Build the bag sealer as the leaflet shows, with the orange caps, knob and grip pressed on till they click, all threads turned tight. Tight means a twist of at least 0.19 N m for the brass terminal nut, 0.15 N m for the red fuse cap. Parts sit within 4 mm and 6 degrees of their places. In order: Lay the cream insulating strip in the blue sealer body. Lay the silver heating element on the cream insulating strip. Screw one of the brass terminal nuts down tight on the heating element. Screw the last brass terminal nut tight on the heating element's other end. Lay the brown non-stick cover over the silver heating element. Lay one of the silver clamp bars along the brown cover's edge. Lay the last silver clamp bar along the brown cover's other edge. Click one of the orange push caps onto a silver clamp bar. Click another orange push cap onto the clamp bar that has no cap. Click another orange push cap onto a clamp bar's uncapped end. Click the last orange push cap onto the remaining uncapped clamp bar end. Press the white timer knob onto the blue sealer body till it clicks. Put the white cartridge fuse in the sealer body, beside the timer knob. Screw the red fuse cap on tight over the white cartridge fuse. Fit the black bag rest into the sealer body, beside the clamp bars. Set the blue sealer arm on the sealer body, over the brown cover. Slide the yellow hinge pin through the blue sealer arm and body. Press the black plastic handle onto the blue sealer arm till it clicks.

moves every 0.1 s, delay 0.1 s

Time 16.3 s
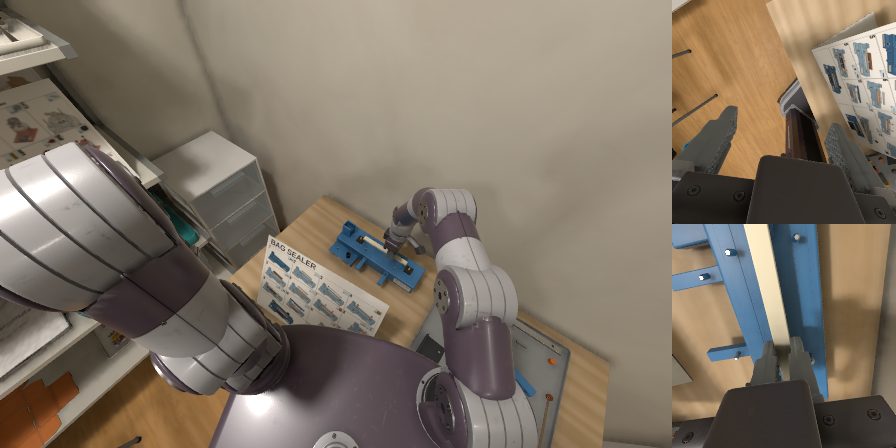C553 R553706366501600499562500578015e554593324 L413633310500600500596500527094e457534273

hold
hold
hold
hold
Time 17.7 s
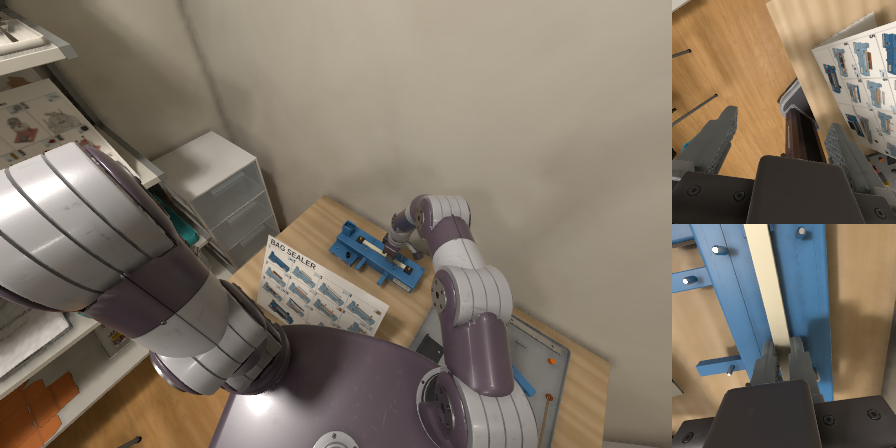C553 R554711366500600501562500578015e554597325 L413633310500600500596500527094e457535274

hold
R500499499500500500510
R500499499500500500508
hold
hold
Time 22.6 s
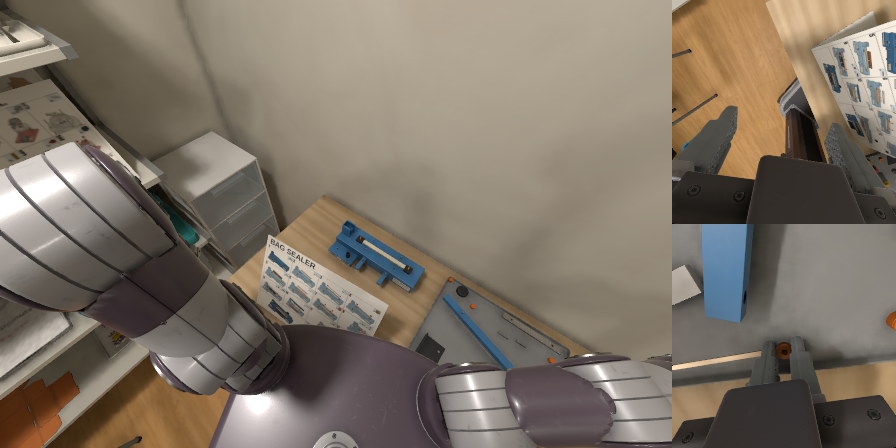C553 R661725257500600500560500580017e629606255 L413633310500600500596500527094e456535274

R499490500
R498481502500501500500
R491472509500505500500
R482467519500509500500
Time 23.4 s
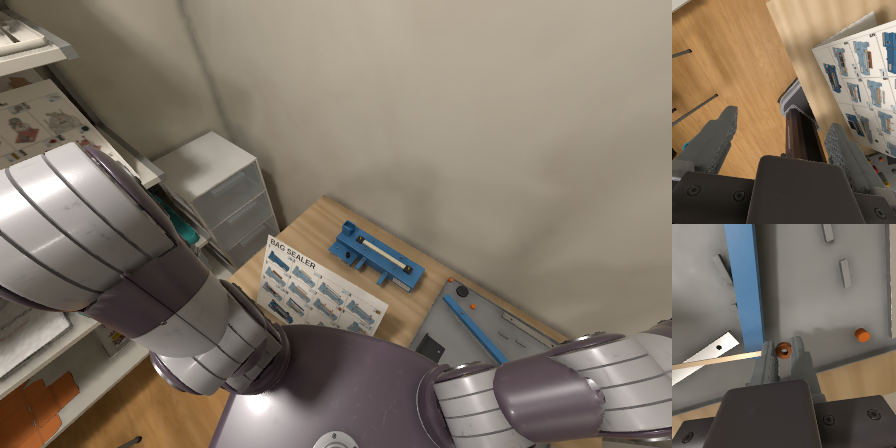C553 R644709275501600500581499558017e621587268 L413633310500600500596500527094e456535274

R456493546501526501500
R455493546501526501500
R455493546500521501500
R456493546500515501500
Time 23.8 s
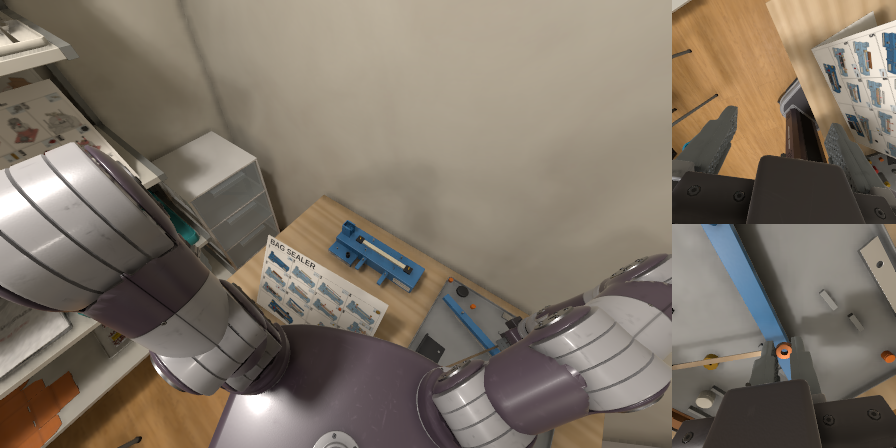C553 R625706295501600500597499525017e610582286 L413633310500600500596500527094e456535274

R455494546501512501500
R455493546501512501500
R455493546501516501500
R456493546501521501500
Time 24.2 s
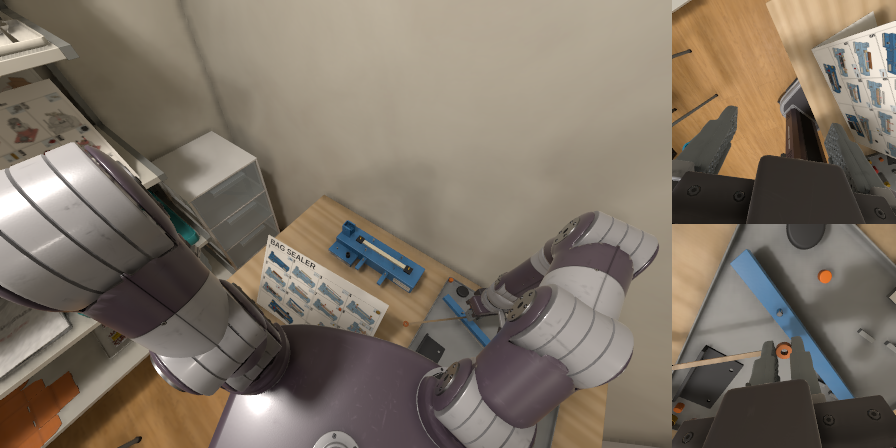C553 R606703314501600500600499504017e595579301 L413633310500600500596500527094e456535274

R456493545501526501500
R455493547500528501500
R455494547500527501500
R456495546501524501500
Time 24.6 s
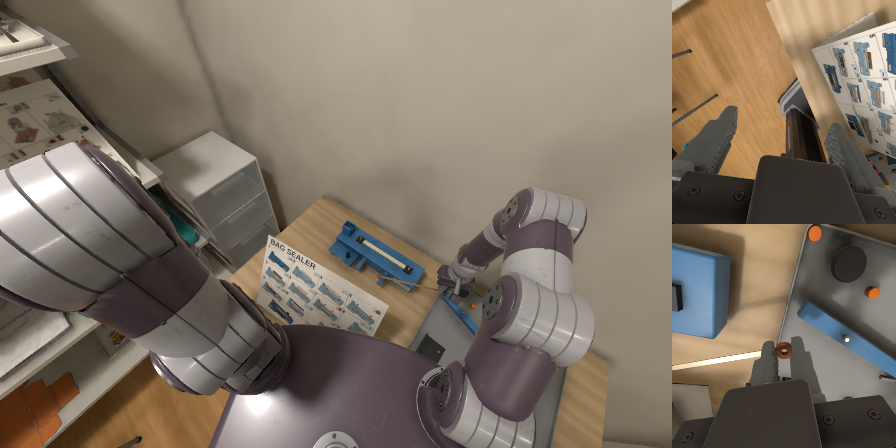C553 R588701334501600499594499465017e578579312 L413633310500600500596500527094e457535274

R456496545501521501500
R460498541501518501500
R469503531501514501500
R480506520501508501500
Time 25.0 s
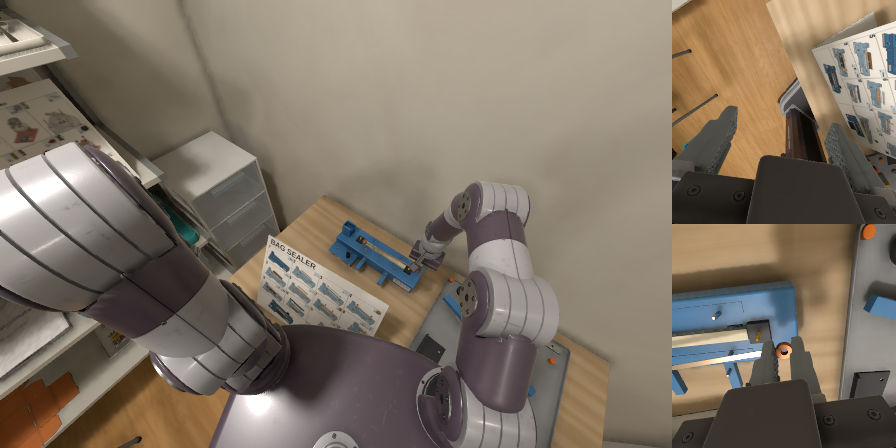C553 R571700351501600499581499441017e565582318 L413633310500600500596500527094e457534274

R490505510501504501500
hold
hold
hold
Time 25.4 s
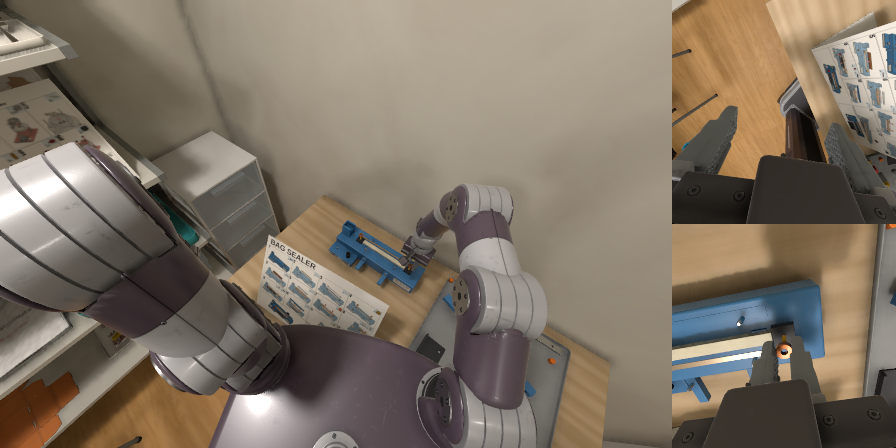C553 R569702354500600500578500438017e564584320 L413633310500600500596500527094e457535274

R500502499
R500506500501501501500
R500509500
R501510499
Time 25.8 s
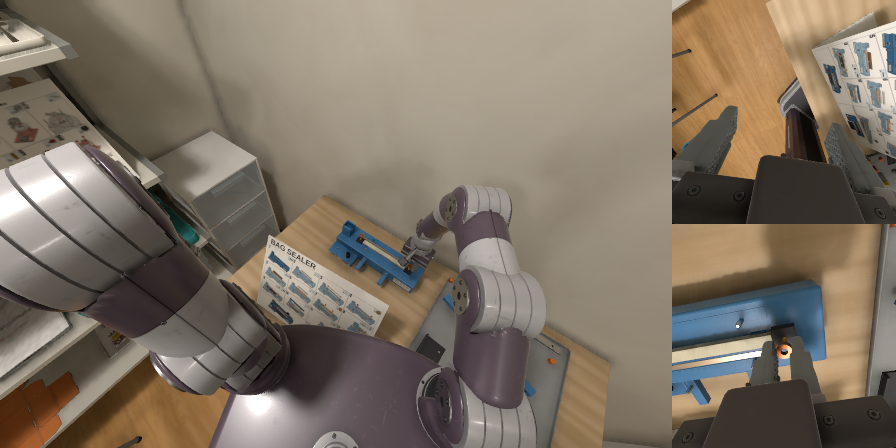C553 R569704354499600501578501437017e564587320 L413633310500600500596500527094e457535274

R501511498
R500510498
R500505499
R500501499
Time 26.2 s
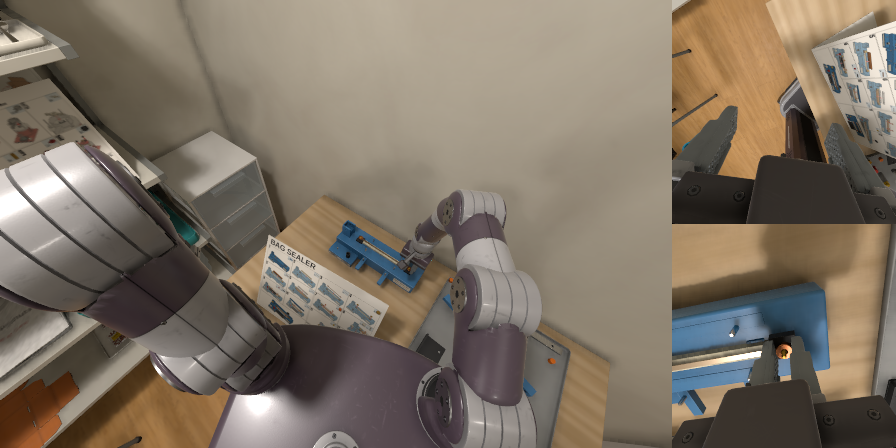C553 R569709354499600501578501437017e564590321 L413633310500600500596500527094e457535274

hold
hold
R500499499500500500510
R500499499500500500508
hold
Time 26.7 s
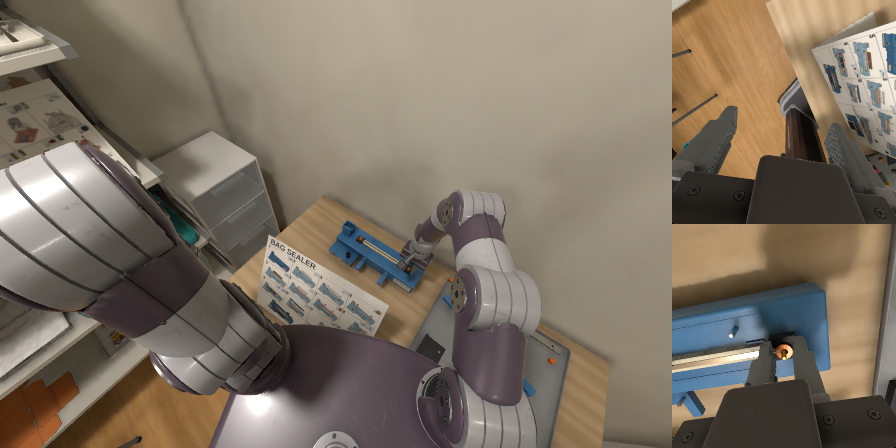C553 R569709354500600501578501437025e564590321 L413633310500600500596500527094e457535274

hold
R502491498
R504477496
R513472486500499500512
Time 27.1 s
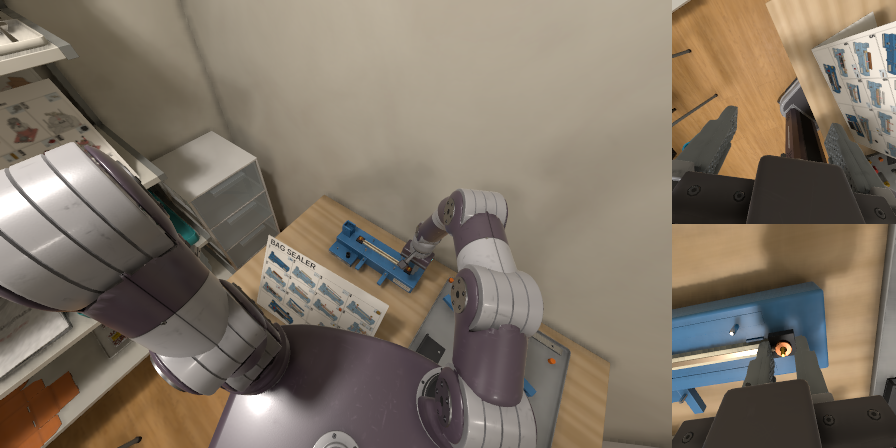C553 R569704353500600501578501437025e565586320 L413633310500600500596500527094e457535274

R529478469
R541487457
R545497452500499500500
R545503452
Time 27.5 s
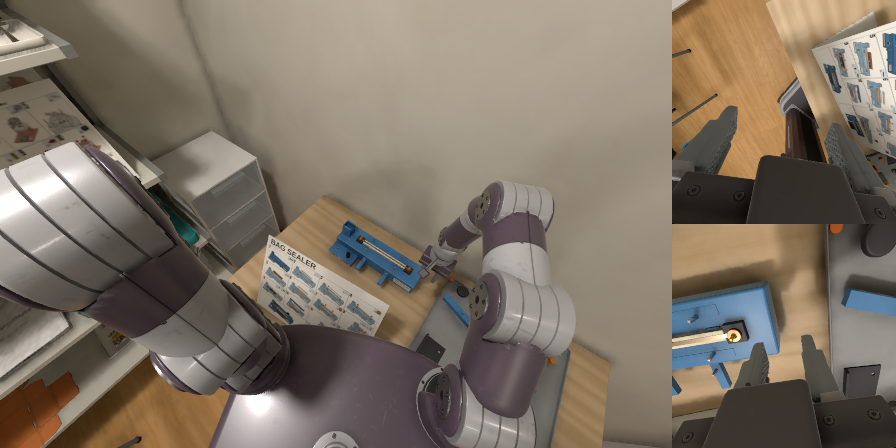C553 R585698338499600502579502439037e576577312 L413633310500600500596500527094e456535274

R546505451499499499500e540497481 Le500501500
R546505451499499499500
R545505451499499499500
R546505451
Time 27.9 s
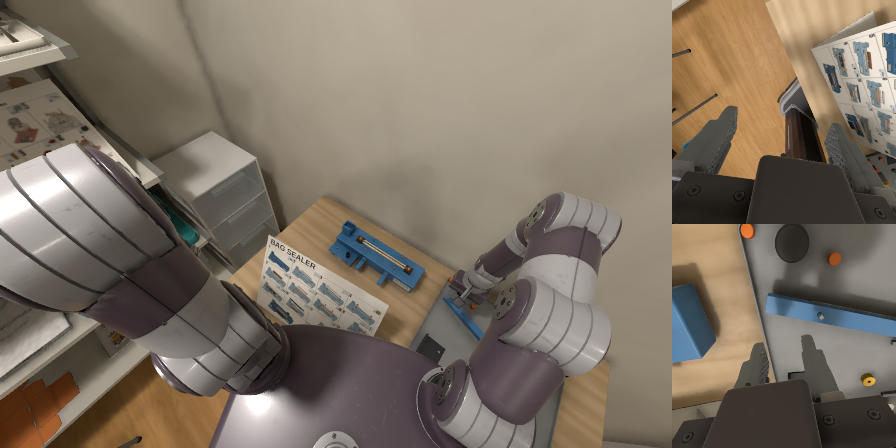C553 R604701317499600501580501440037e594577301 L413633310500600500596500527094e456535274

R545506451
R546506451
R546506451
R544506451
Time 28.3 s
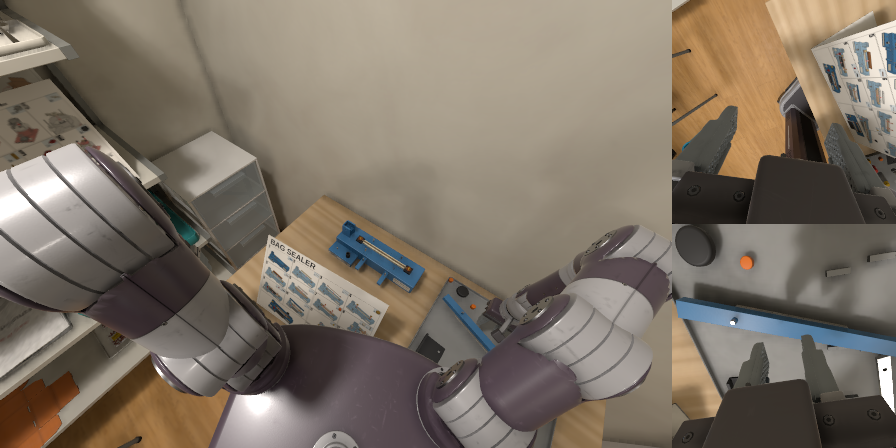C553 R624703296499600501580501440037e609579286 L413633310500600500596500527094e456535274

R544505452
R545505452499499499500
R546506451499498499500
R545506452
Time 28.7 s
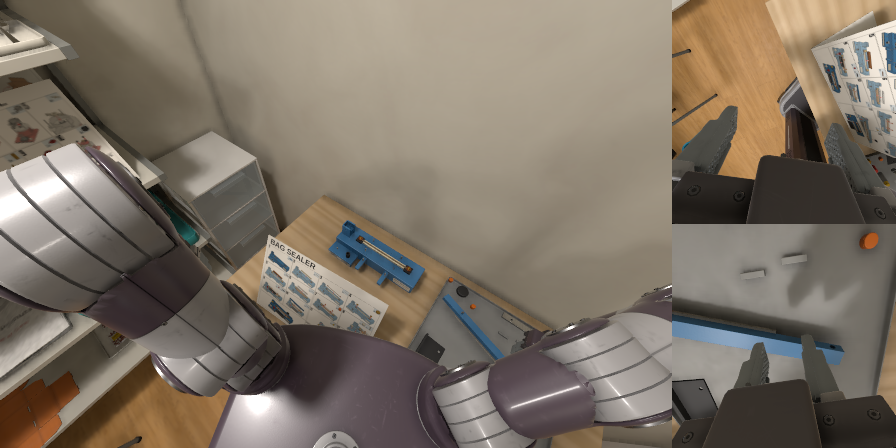C553 R644706276499600501581501441037e620584268 L413633310500600500596500527094e456535274

R545506452499499499500
R544507453
R543509454499499499500
R536510462
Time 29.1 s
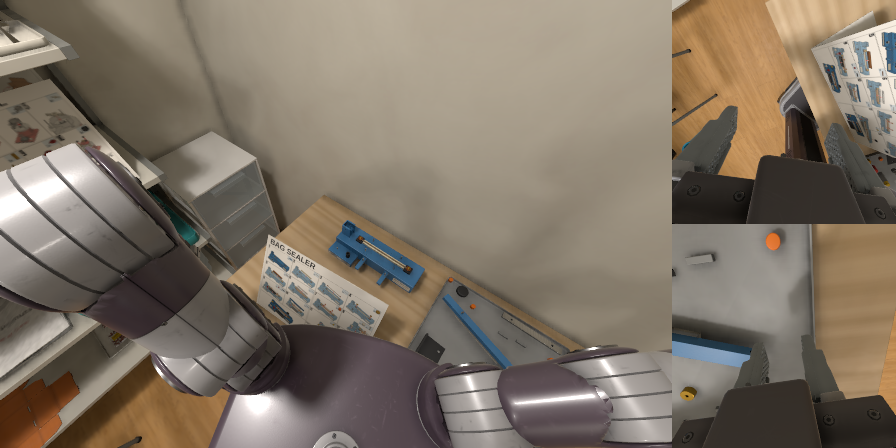C553 R663709256499600501582501442037e627593253 L413633310500600500596500527094e456535274

R524512474
R513510485
R505504494
hold
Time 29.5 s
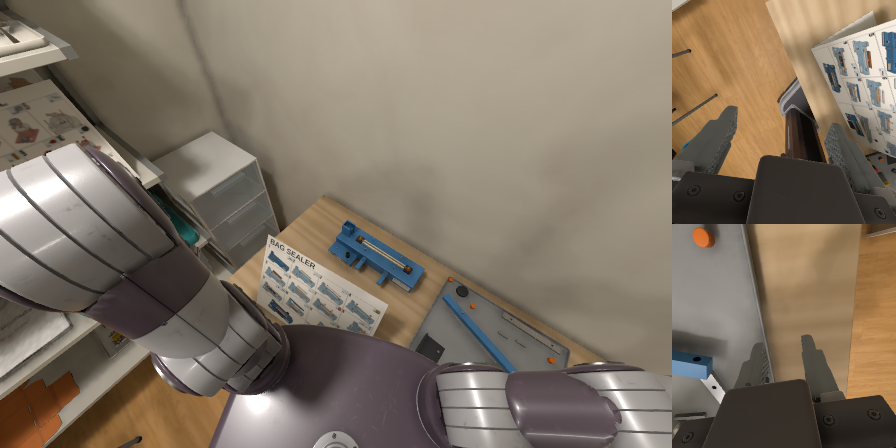C553 R670713248499600501582501443037e629600248 L413633310500600500596500527094e456535275

R500499500
hold
B500503500
B501511500
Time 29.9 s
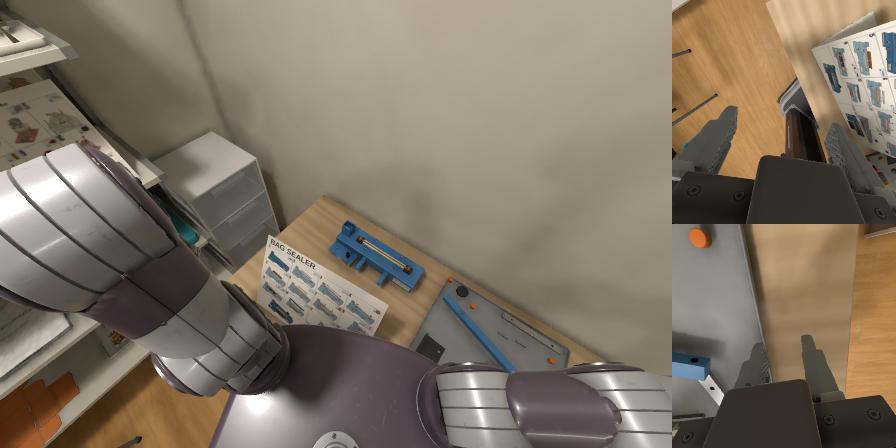C553 R670713248500600501582500443037e629600248 L413633310500600500596500527094e456535275

B502523501
B502535501
B503546501
B504553501
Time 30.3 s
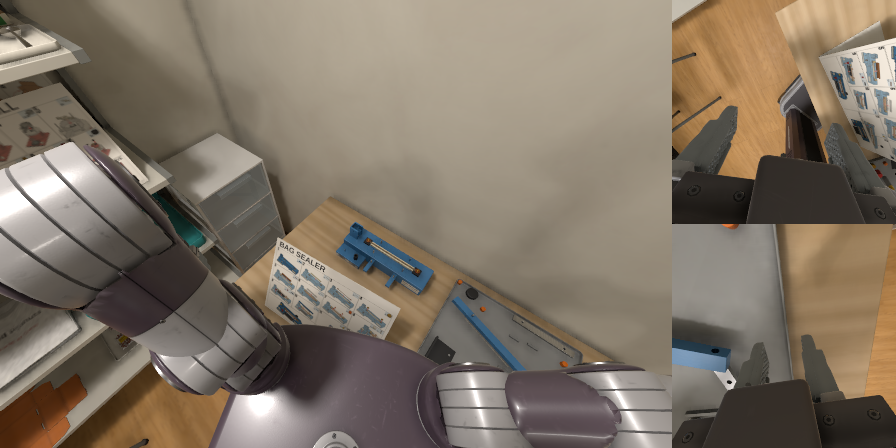C553 R669713249500600501582500443037e628599249 L412633310500600500596500527094e454535275

B504559501
B504563501
B504564501
B504562501
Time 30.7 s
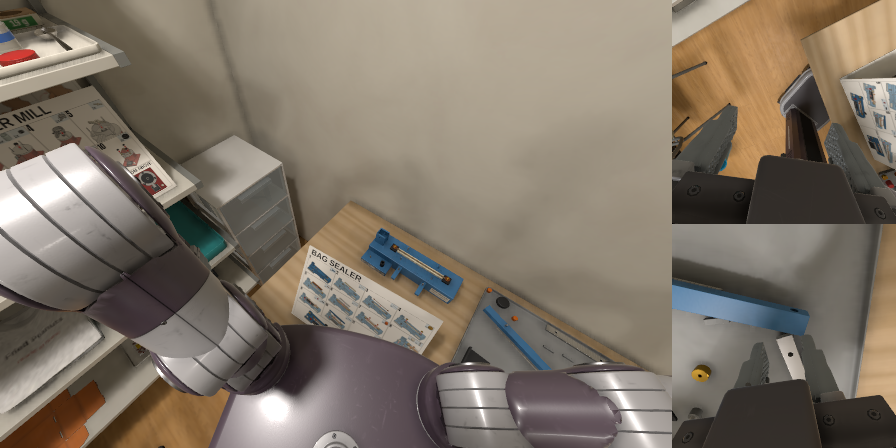C553 R670713248500600500582500443037e629600248 L413633310500600500596500527094e456535275

B504558501
B503552501
B503544500
B502535500
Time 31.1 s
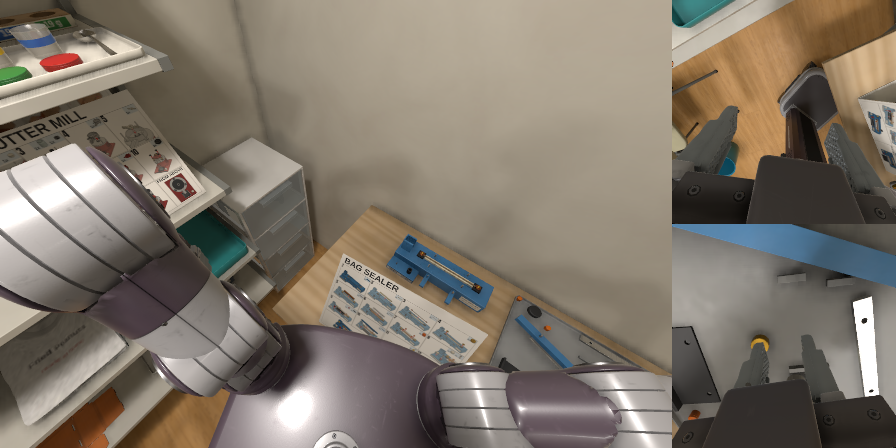C553 R671713248500600500582500443037e631600248 L414633310500600500596500527094e457535274

B502522501
B501510501
hold
hold
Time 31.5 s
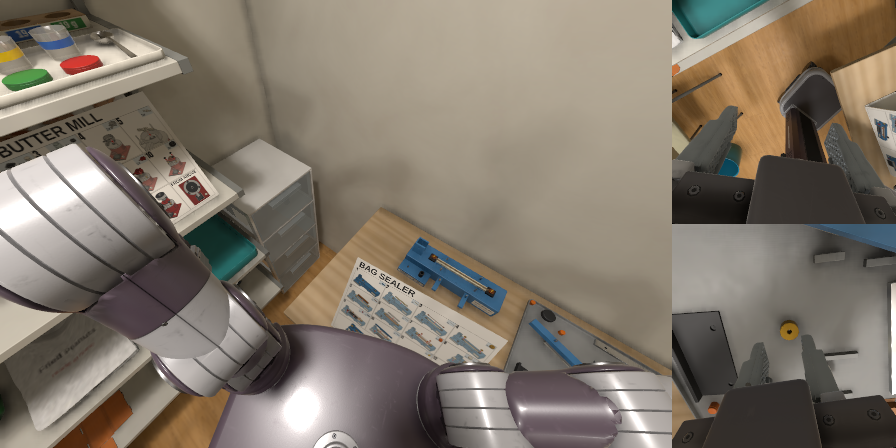C553 R671713248500600500582500443037e630600248 L414633310500600500596500527094e457535274

hold
hold
hold
R498509499
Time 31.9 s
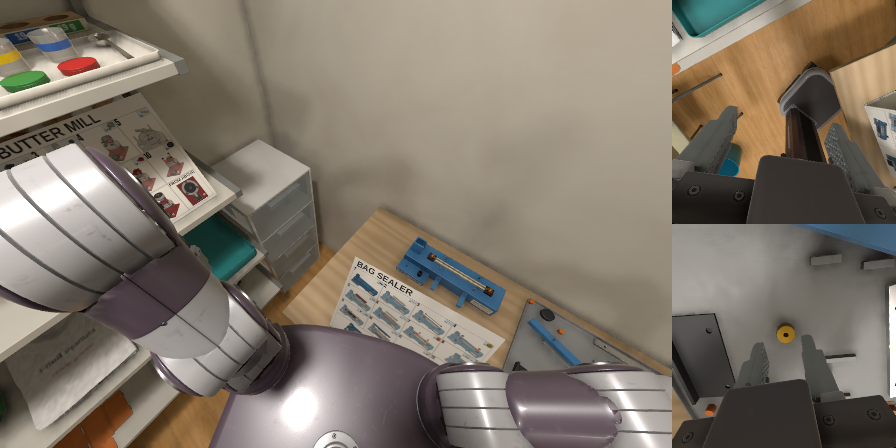C553 R670713248500600500582500443037e629600248 L413633310500600500596500527094e456535275

R499520498
R500522498
R500518499
R499513500
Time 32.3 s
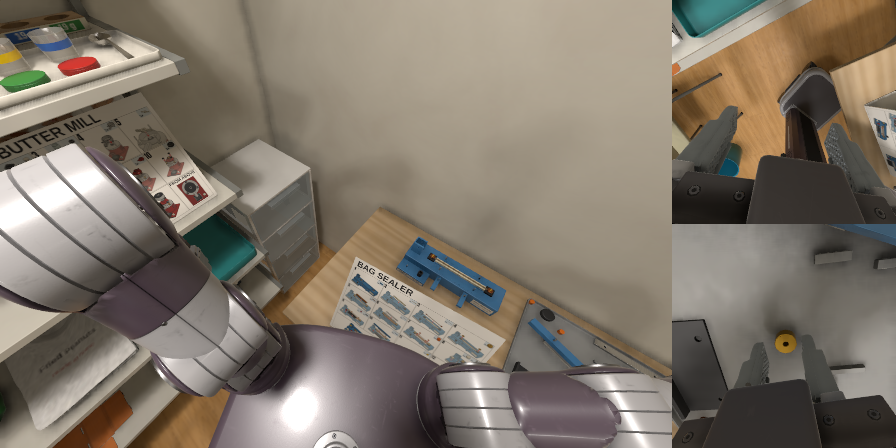C553 R670722248500600501582501443037e630608248 L413633310500600500596500527094e456535275

R499508500
hold
R500500500500500499463
hold
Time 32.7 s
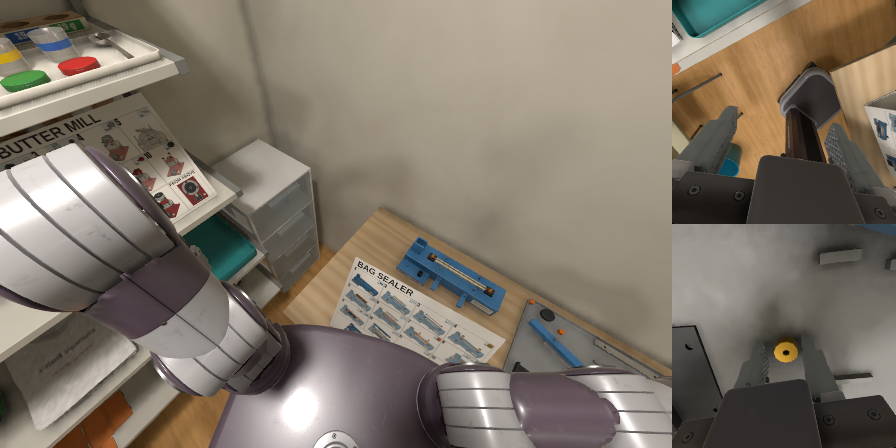C553 R670724247500600501582500443023e630610248 L413633310500600500596500527094e456535274

hold
hold
R499498501
R497491503500498500500
R494483508500496500500
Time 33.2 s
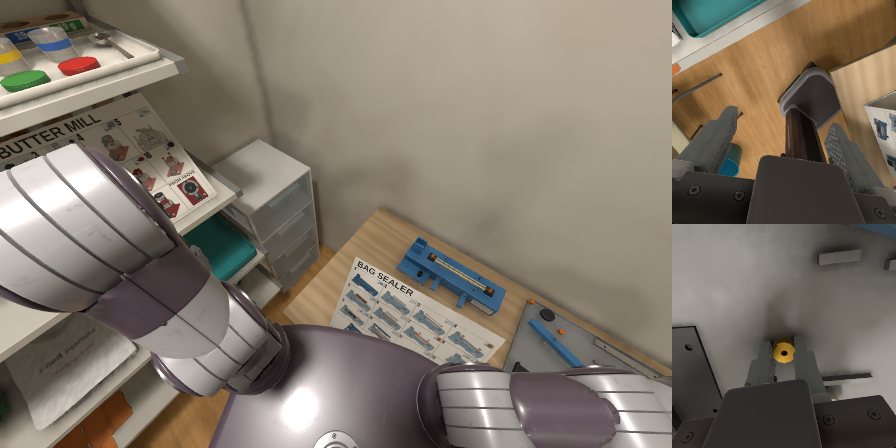C553 R670724248500600501582500443022e630609248 L413633310500600500596500527094e456535274

R485479522500492500500
R476479537500487500500
R470483547499484501500
R466486553500480501500
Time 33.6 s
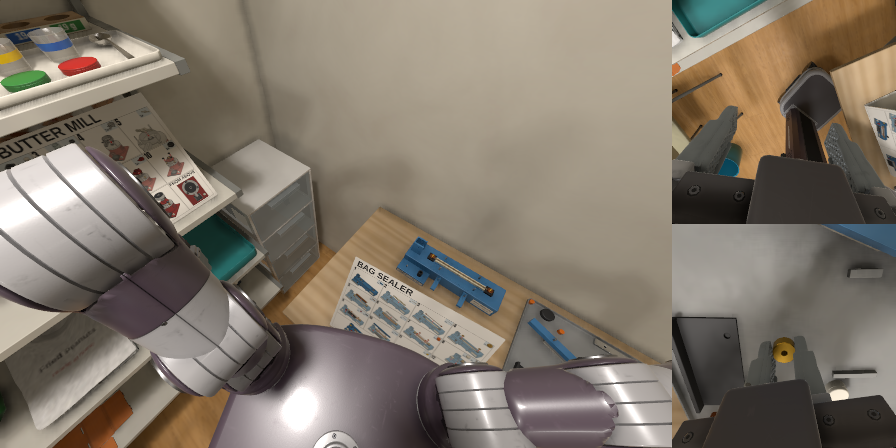C553 R663716259501600500590499456022e627597258 L413633310500600500596500527094e456535275

R464489555500477501500
R463490556500474501500
R464490555501472501500
R465490554501470501500
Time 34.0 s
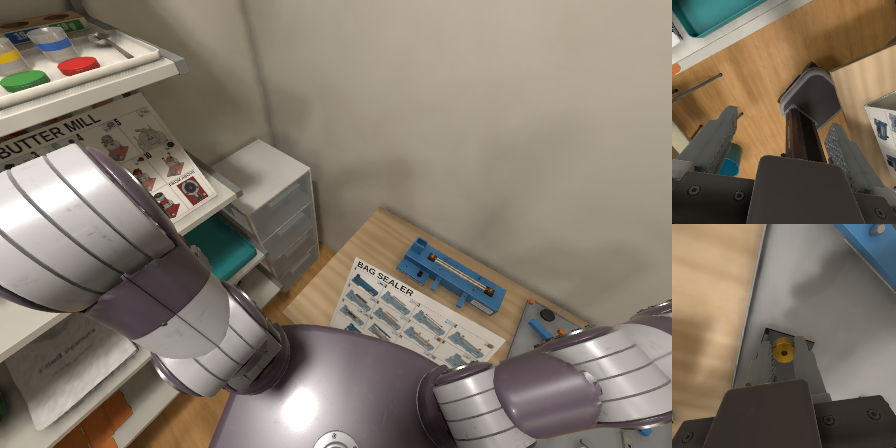C553 R648711283501600499600499490022e620590276 L413633310500600500596500527094e456535274

R465491553501468501500
R466491553501467500500
R466491552501467500500
R467491552500467501500
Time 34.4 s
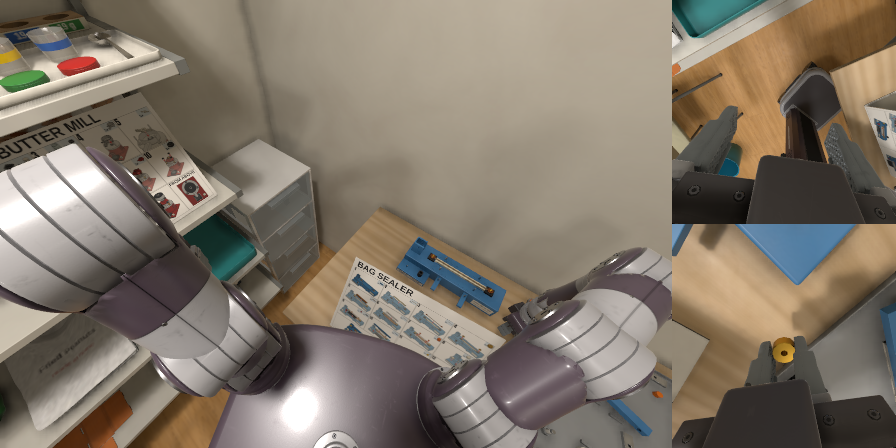C553 R633708306501600500593499537022e609586292 L413633310500600500596500527094e456535274

R466491553500467501500
R465491554501467501500
R465491554501469501500
R465490556501471501500
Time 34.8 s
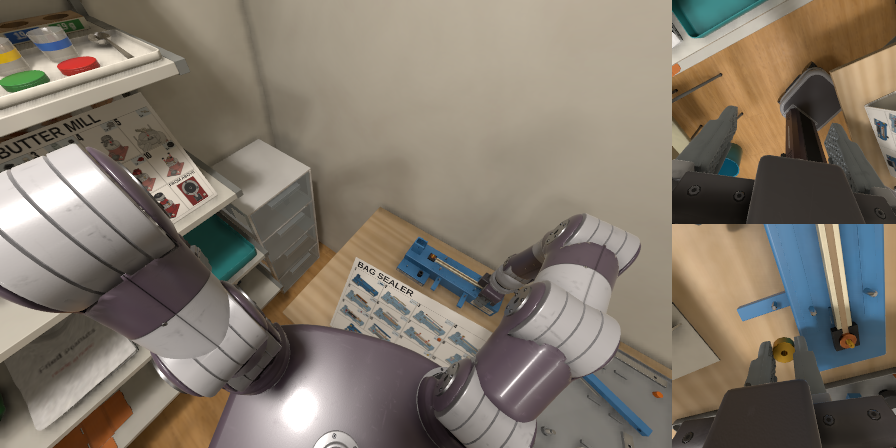C553 R619704328501600500565500576022e597585305 L413633310500600500596500527094e456535274

R464490556501474501500
R464491555501477500500
R465493554501480500500
R468496550501483501500
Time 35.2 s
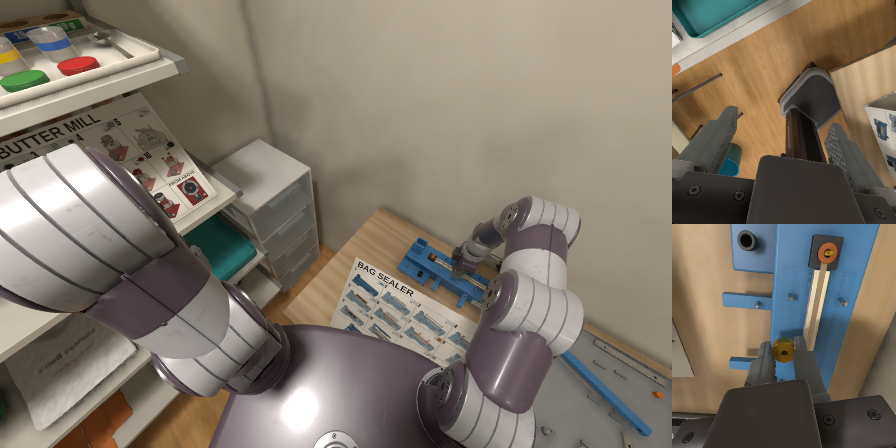C553 R604700352501600500532500595022e583589316 L413633310500600500596500527094e456535274

R475501538501488501500
R483505525501492500500
R492504512501495500500
R498501503
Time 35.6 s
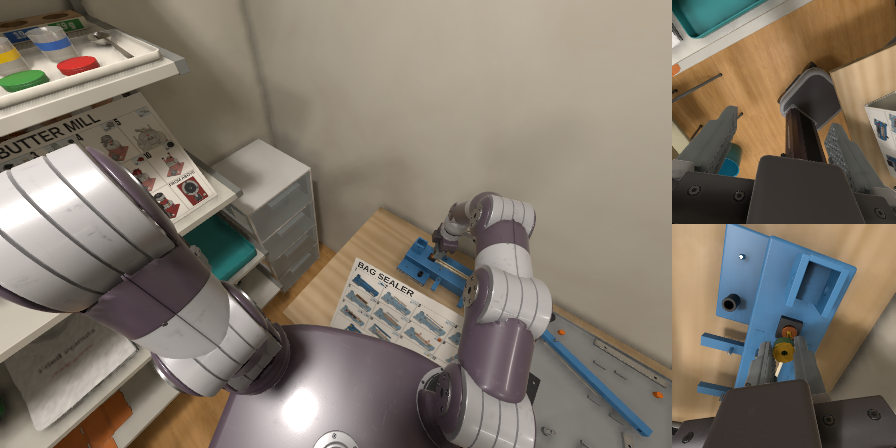C553 R594701367501600500516500599022e578595321 L413633310500600500596500527094e457535273

hold
hold
R501502499
R502506499500501501500
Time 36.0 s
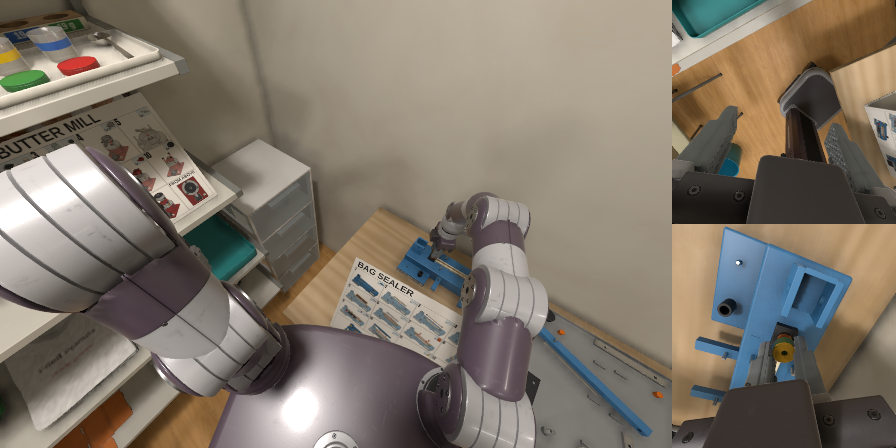C553 R594701368501600501515499599022e578595321 L413633310500600500596500527094e457535274

R502509500
R501511500500500500500
R500508498
R500508498
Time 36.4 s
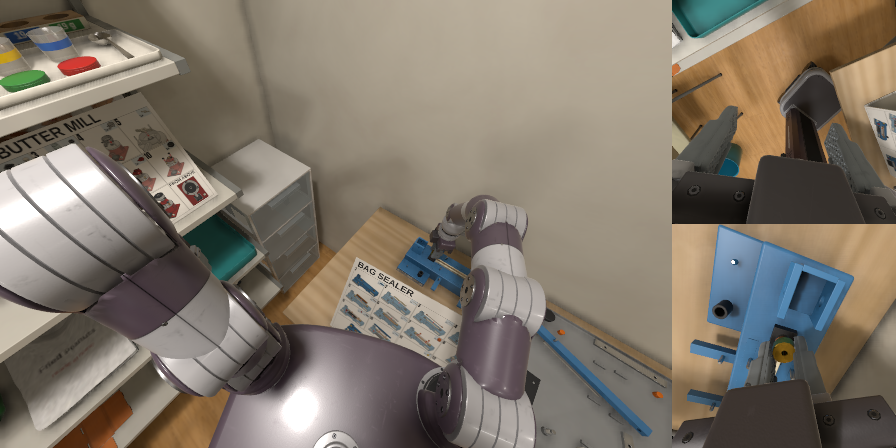C553 R595704369500600500516500599022e579598322 L413633310500600500596500527094e457535275

hold
hold
R500504498
R500501498
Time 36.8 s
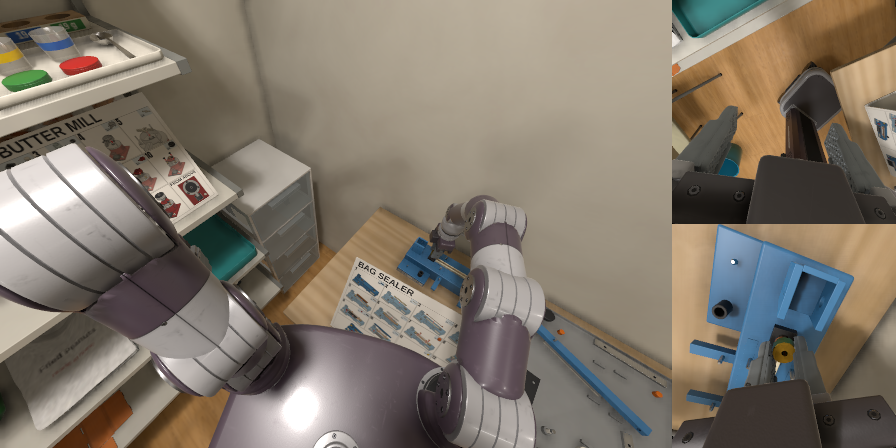C553 R595704369500600501516499599022e579598322 L414633310500600500596500527094e457535274

R500500497
R500500496
hold
R500500496
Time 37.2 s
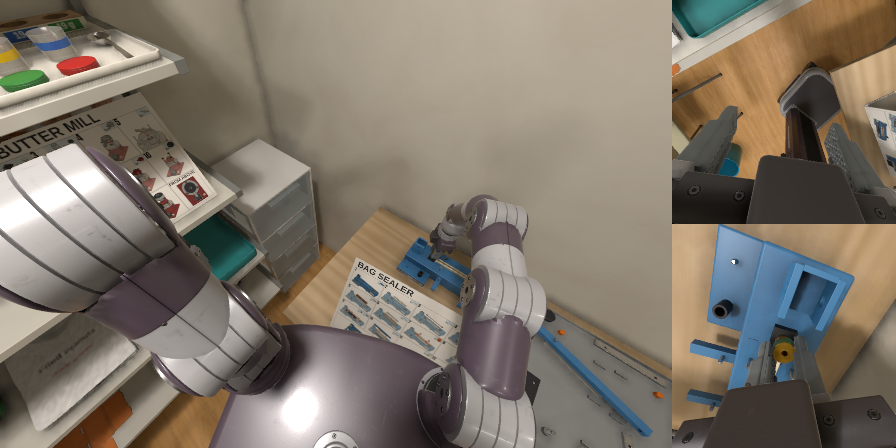C553 R595704367500600500516500599022e579597321 L413633310500600500596500527094e457535274

hold
R500500498
R500503498
R500506499
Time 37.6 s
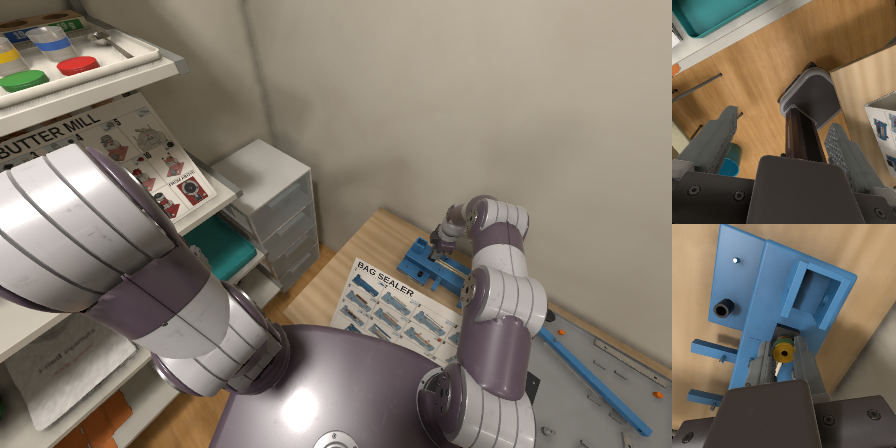C553 R595704367500600500516500599022e579598321 L413633310500600500596500527094e457535274

hold
R499501498
R499500498
hold
